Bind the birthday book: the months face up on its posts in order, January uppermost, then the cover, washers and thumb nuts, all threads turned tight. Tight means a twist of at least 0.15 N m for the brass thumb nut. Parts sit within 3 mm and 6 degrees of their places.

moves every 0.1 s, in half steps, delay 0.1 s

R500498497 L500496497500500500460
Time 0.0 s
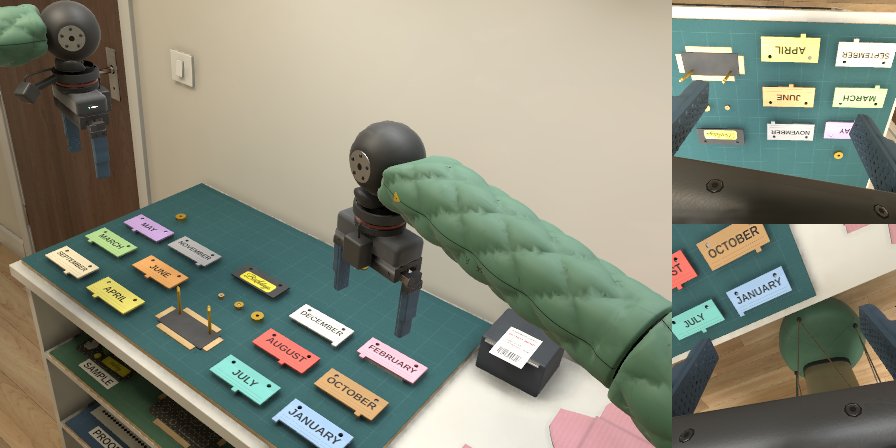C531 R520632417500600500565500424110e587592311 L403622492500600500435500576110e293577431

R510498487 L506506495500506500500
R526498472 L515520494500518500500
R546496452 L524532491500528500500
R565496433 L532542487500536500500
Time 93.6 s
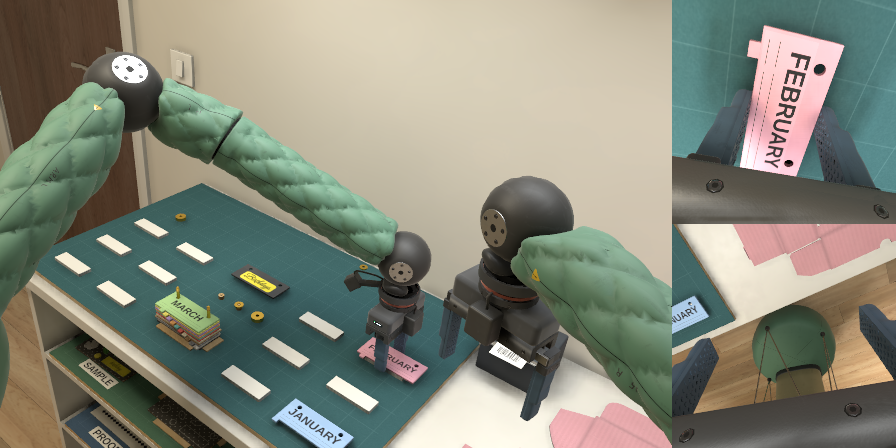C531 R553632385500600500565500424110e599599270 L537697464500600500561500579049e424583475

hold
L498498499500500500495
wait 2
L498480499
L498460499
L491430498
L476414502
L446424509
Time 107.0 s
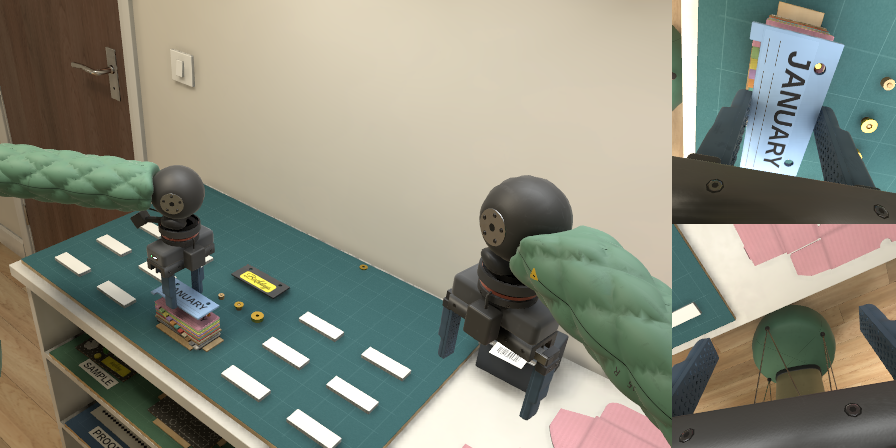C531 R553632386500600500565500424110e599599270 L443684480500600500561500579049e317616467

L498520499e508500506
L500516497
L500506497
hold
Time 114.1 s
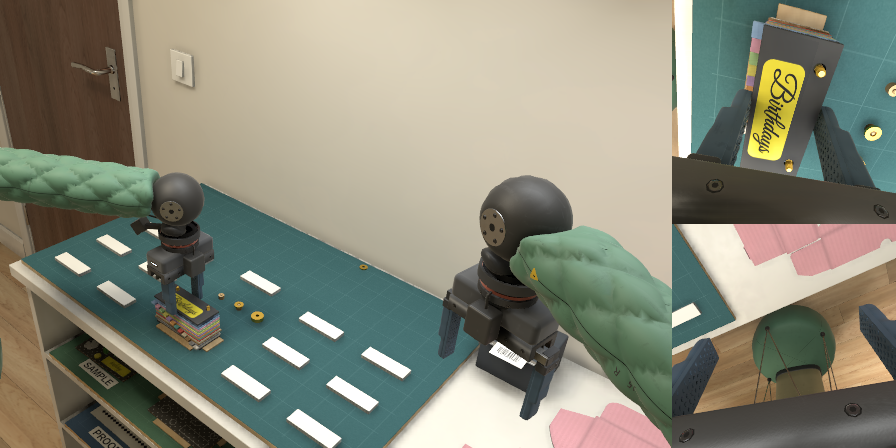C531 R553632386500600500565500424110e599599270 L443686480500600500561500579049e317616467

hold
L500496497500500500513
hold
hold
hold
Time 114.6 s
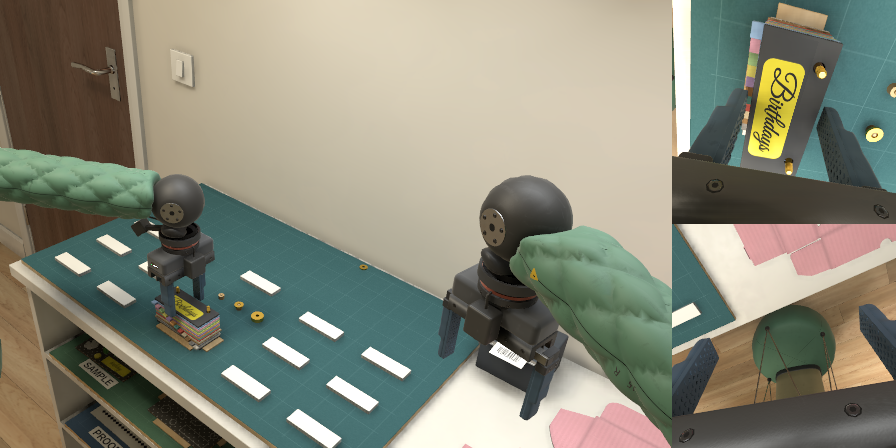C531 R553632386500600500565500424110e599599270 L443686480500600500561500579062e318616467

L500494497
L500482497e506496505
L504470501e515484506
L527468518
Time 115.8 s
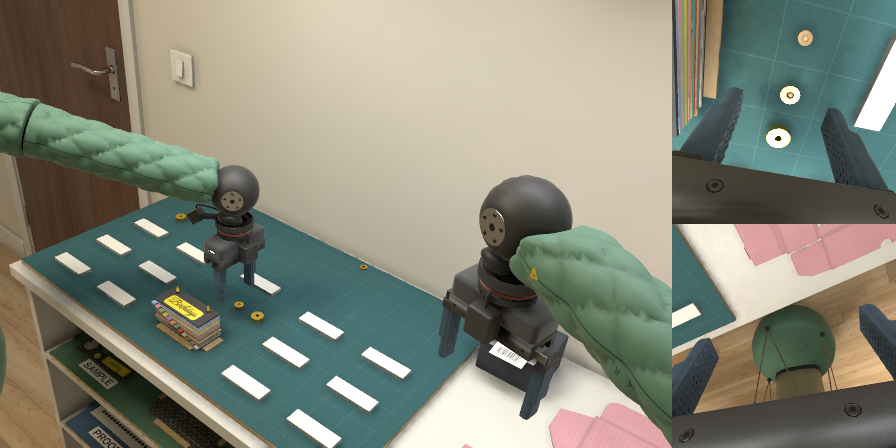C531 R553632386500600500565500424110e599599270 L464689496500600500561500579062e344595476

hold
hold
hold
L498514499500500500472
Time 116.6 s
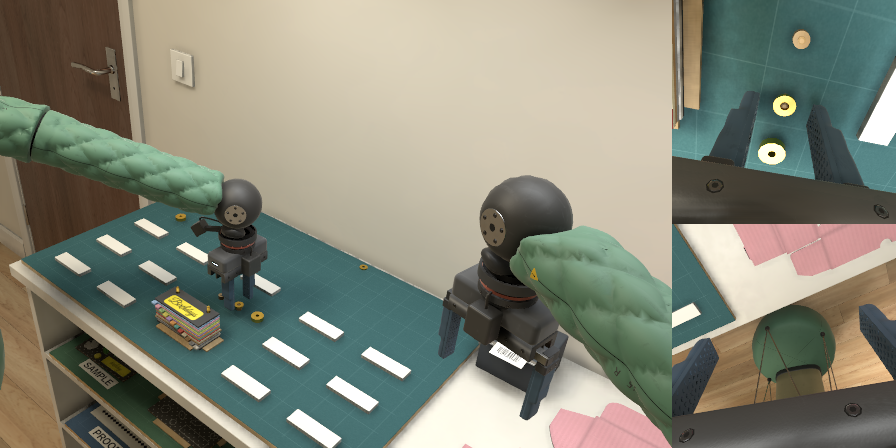C531 R553632386500600500565500424110e599599270 L465697496500600500561500579034e347597477

hold
L500496497
hold
hold
hold
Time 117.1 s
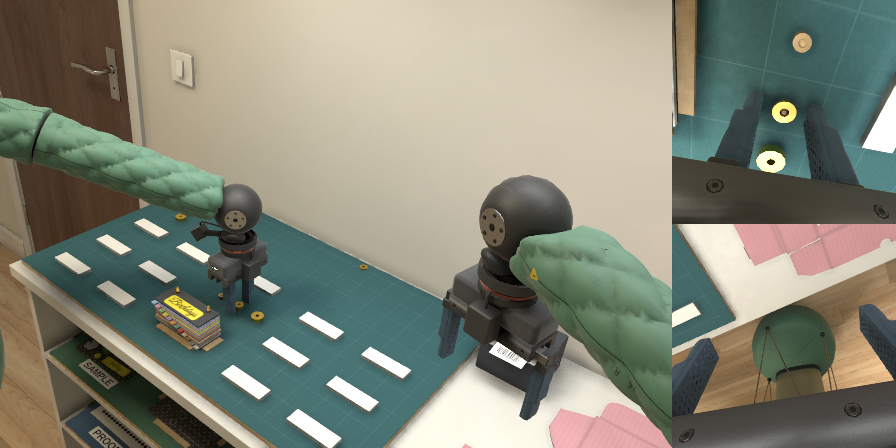C531 R553632386500600500565500424110e599599270 L465697496500600500561500579034e348597477

L498496499500500500480
hold
hold
hold
hold
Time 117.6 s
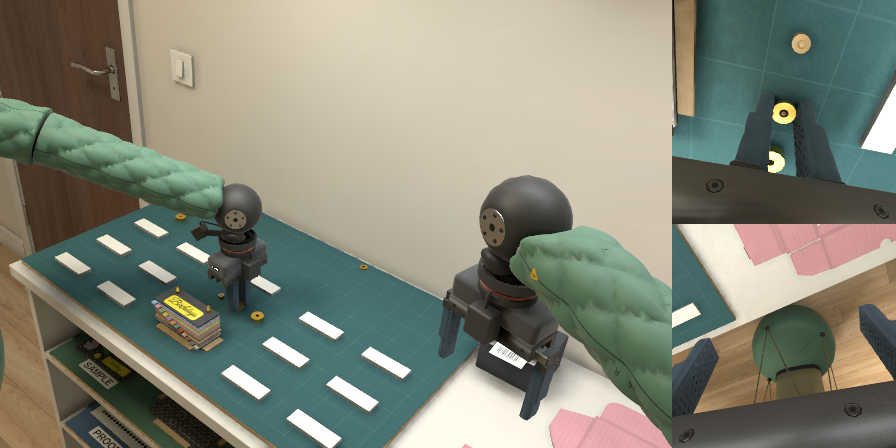C531 R553632386500600500565500424110e599599270 L465697496500600500561500579017e347597477

hold
L500480497500500500496
L500458497
L498428493e494490495
L492408487
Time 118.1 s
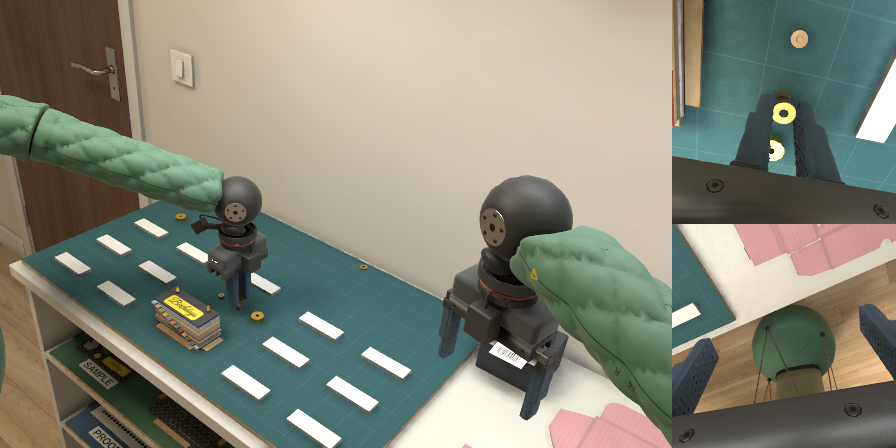C531 R553632386500600500565500424110e599599270 L465687495500600500561500579017e345596476

L480414463
L467432438
L459462422
L457484420
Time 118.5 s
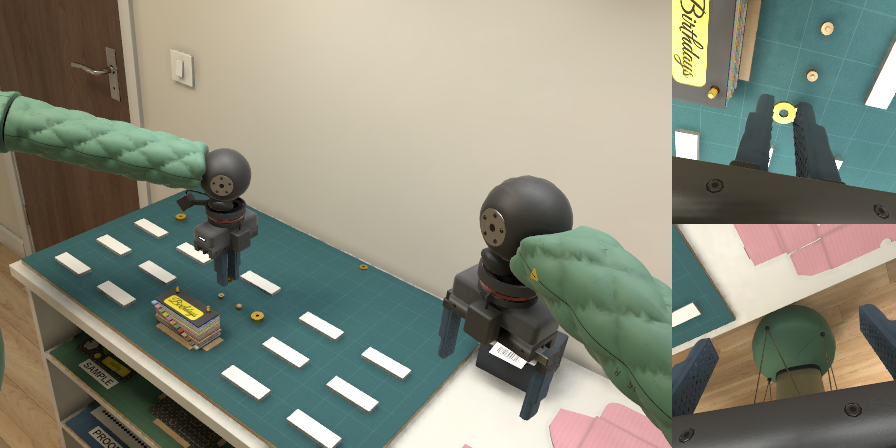C531 R553632385500600500565500424110e599599270 L459676485500600500561500579017e335597472

L468496439
L480498460
L490500480
L497498490500500500500
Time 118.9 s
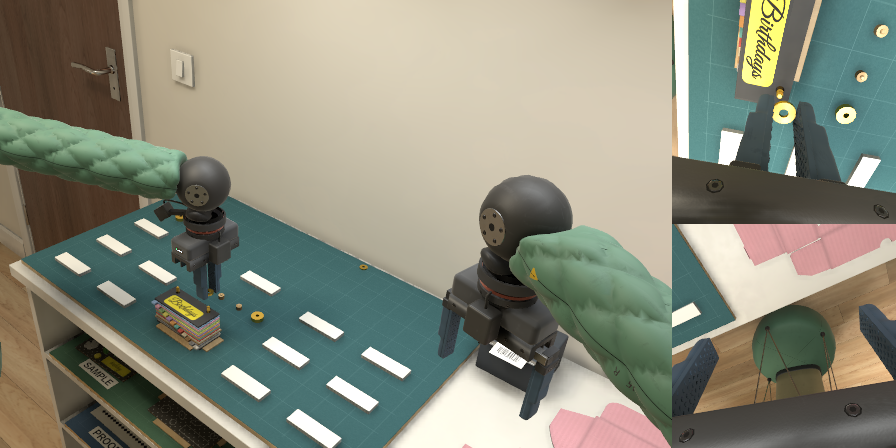C531 R553632386500600500565500424110e599599270 L454676476500600500561500579017e329600471

hold
hold
L498510499e510504507
L498526499
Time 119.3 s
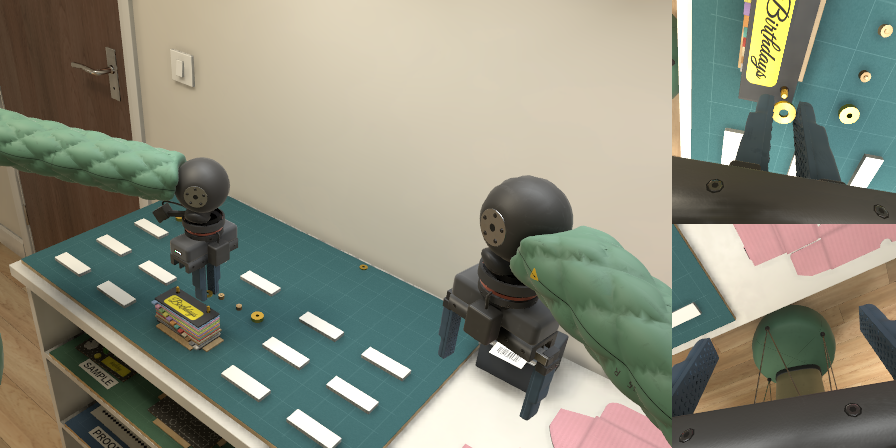C531 R553632385500600500565500424110e599599270 L454677476500600500561500579017e329601471

L498532499
L500528497
L500522497
L498518496
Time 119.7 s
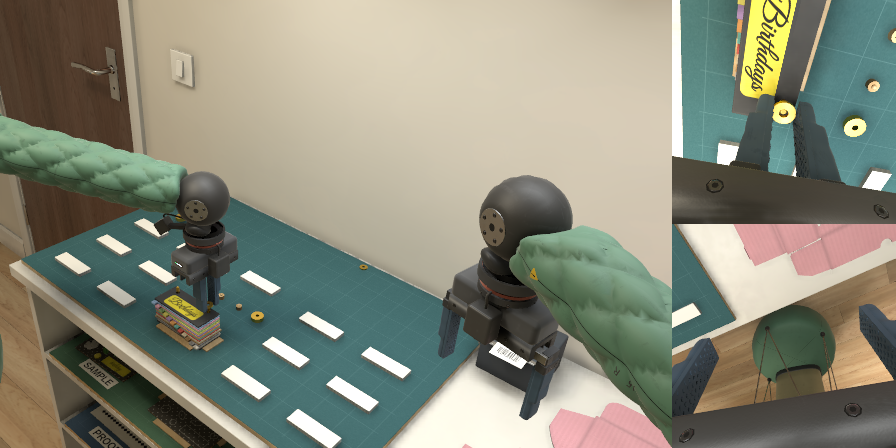C531 R553632386500600500565500424110e599599270 L454683476500600500561500579017e330602472

hold
L498500499
hold
hold
L498498499500500500517
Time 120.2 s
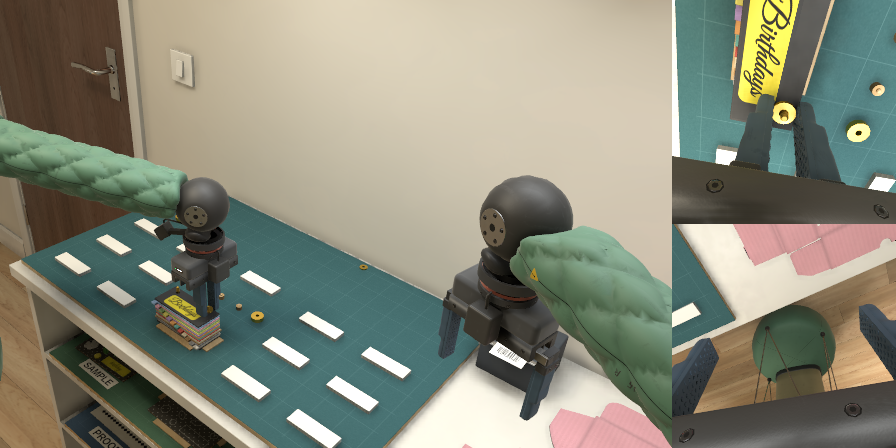C531 R553632385500600500565500424110e599599270 L454685476500600500561500579017e330603472

hold
hold
hold
L501486496
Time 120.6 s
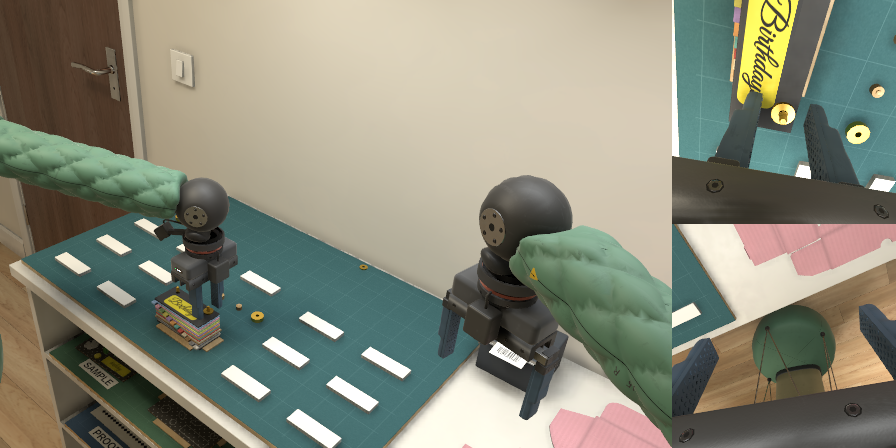C531 R553632386500600500565500424110e599599270 L454685476500600500561500579034e330603472

L500470497
L516458512500488500500
L544460535500470497500
L568474553500456497500e583442519
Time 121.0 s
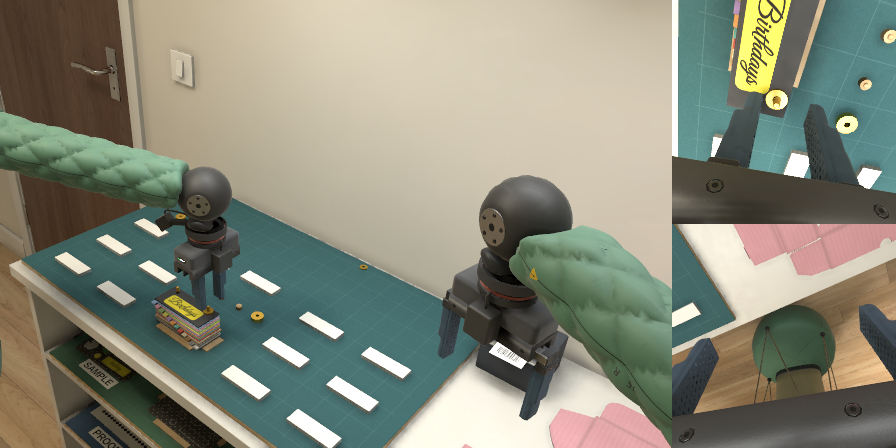C531 R553632385500600500565500424110e599599270 L458678479501600500553500584034e333598472

L582496564498448496500e599448524
L586510569498448496500e606456525
L586512569499448494500
L586510569502446494500
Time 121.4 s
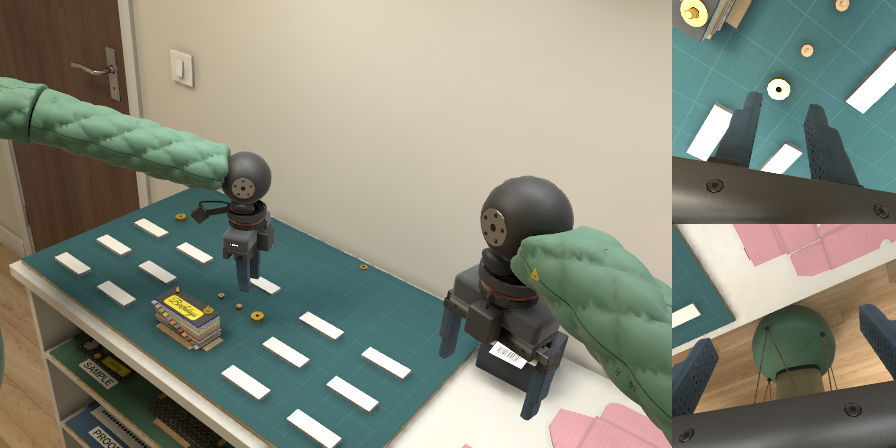C531 R553632386500600500565500424110e599599270 L478680496504600499514500599034e353588476

L586510572502446494500
L586512572502448494500
L586512572502448494500
L583512569502448494500
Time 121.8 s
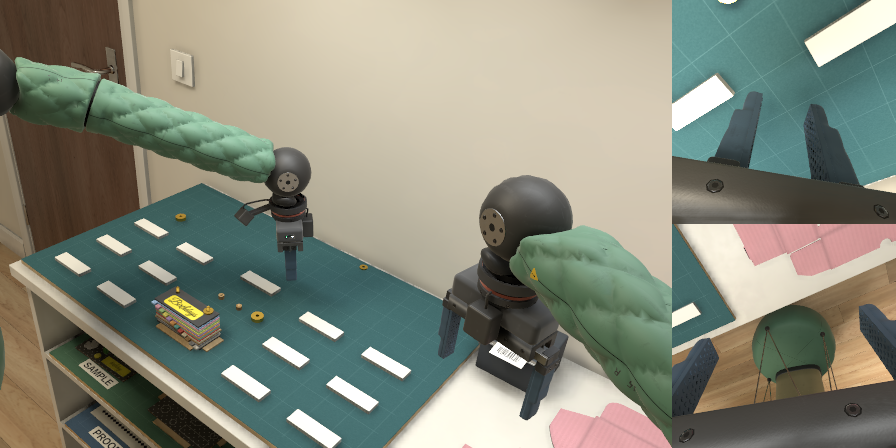C531 R553632386500600500565500424110e599599270 L494683509507600501480500598034e374583479

L583512569502446494500
L583512569504448495500e614516508
L582510571504448495500
L582512571504448495500
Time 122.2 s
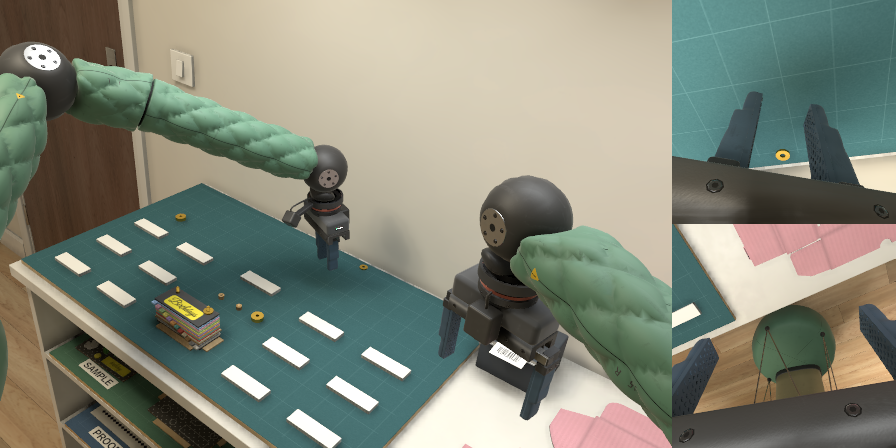C531 R553632386500600500565500424110e599599270 L514687527509599506441500580034e396584480

L575510566505452496500
L567508555505460496500
L544504538504472498500
L522500521504484498500
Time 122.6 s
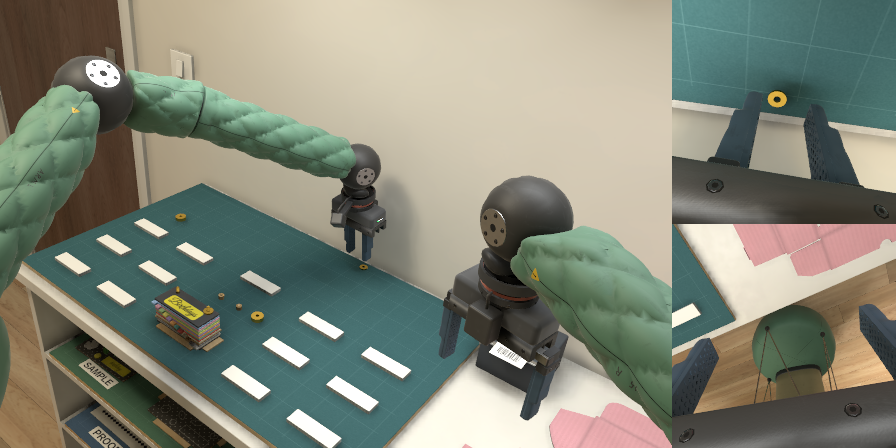C531 R553632386500600500565500424110e599599270 L526689537508599510423500564034e413587479

hold
hold
L498494499500500500500
hold
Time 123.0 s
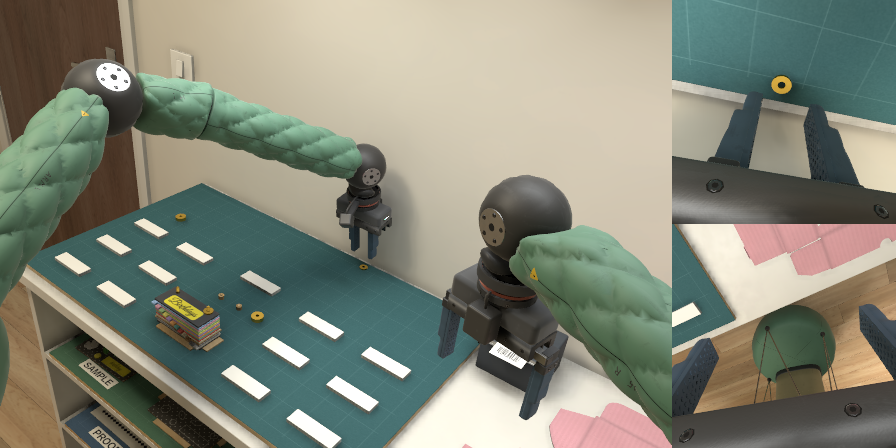C531 R553632385500600500565500424110e599599270 L527689538509599511421500562034e415587479

hold
L504520501503500500500
L510540503504500498500
L509546502
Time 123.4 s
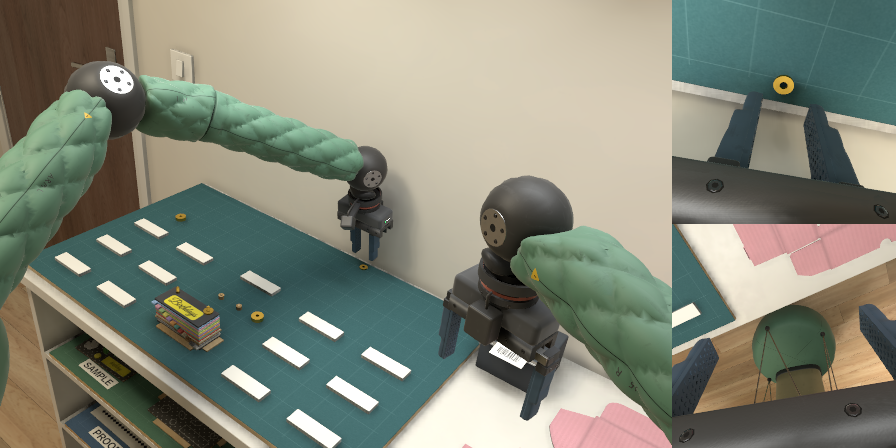C531 R553632385500600500565500424110e599599270 L528695539509599512421500562034e417590479

L503534500
L500516497
L498502496
hold
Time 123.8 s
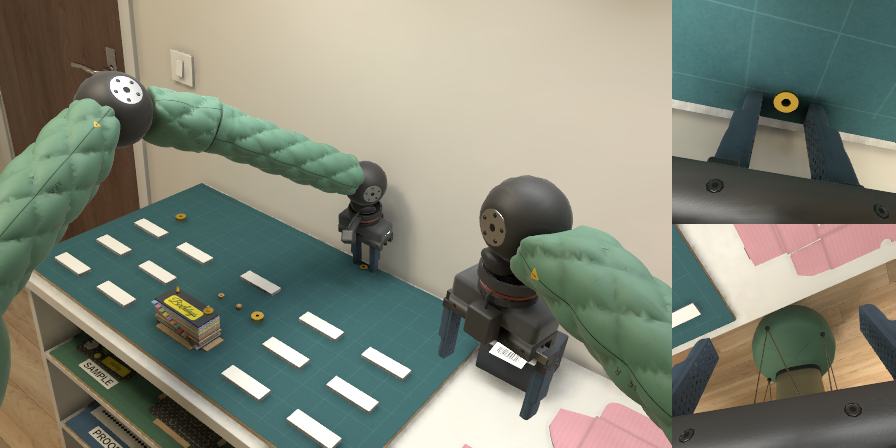C531 R553632385500600500565500424110e599599270 L528698539509599512421500562034e418592480

hold
L500498497500500500480
hold
hold
hold
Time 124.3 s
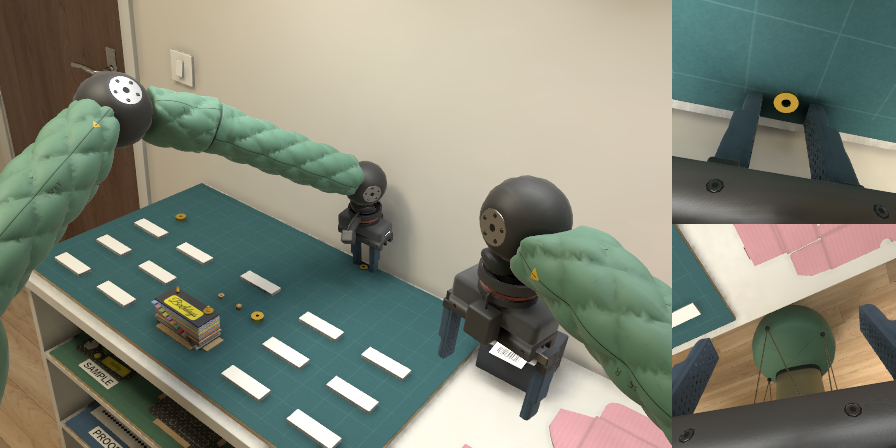C531 R553632386500600500565500424110e599599270 L528698539510599512421500562017e418592480

hold
hold
L498482499
L498460499
L498426496
